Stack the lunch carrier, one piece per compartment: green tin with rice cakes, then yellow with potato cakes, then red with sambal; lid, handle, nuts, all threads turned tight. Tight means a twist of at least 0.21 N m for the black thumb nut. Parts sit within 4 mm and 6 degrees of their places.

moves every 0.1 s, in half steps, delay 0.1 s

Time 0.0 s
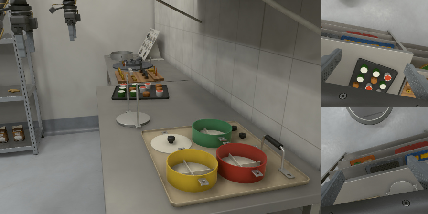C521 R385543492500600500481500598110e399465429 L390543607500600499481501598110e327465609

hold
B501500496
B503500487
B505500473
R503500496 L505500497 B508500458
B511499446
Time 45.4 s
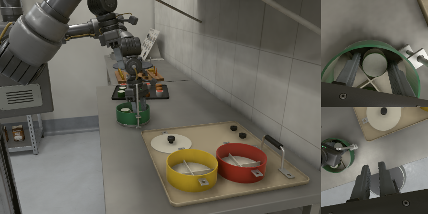C521 R470554485524597503512500401015e476465429 L481616527515599491451500413048e447525584

L501426511504482507500
L498418523507466514506e491424482
L507442555507464514500e486440498
L517476588505472513500e477470530
L522502610503480510500e476500546
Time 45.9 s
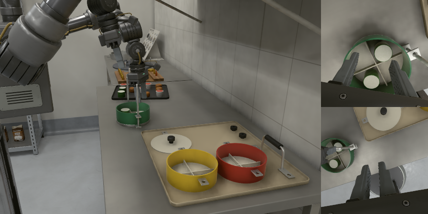C521 R470554485524597503512500401015e476465429 L482600535508600498470500405054e445512583

L523510616502484508500
L512514613501486506500
L500514610501486506500
L487514607504484507500
L476514608504484507500
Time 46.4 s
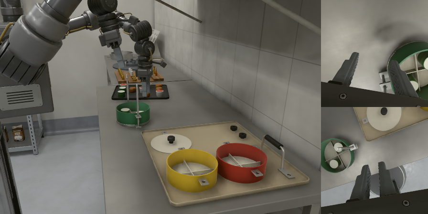C521 R470554485524597503512500401015e476465429 L485603563501600499484499401054e438513596

L466514607502484508500
L459514606501484506500
L453514602501484506500e452502551
L448514600501484506500
L445512595499484507500
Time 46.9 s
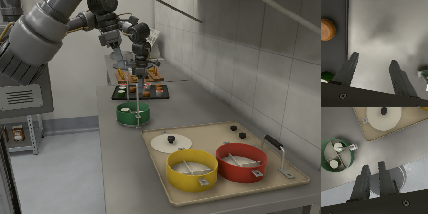C521 R470554486524597503512500401015e476465429 L476607590495600500498500400054e427516610

L442512594500484509500
L440514595500484509500
L440514593501484506500
L437514592501484506500
L436512591499486507500
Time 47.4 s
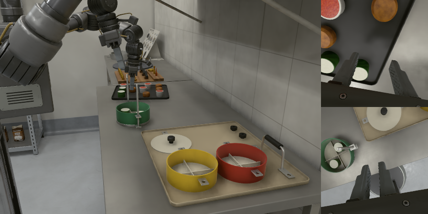C521 R470554486524597503512500401015e475465429 L461610615489599498512500401054e414518621

L440510584499486507500
L447510576499486507500
L459508557500490504500e477500512
L472506539500494504500
L487502518
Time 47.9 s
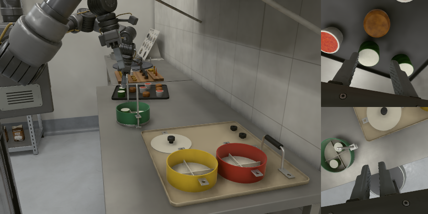C521 R470554486524597503512500401015e475465429 L447613633484599495523499403054e403520628

L496500506
hold
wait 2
L499512498
L499526498502500499500
L500530500
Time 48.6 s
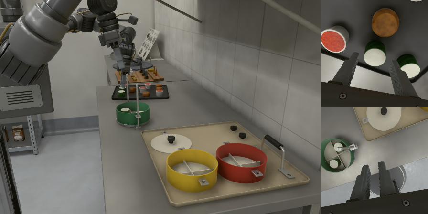C521 R470554486524597503512500401015e475465429 L446614635483598496524500403054e403520628

L500524500
L500514500
hold
hold
L500500500500500500480
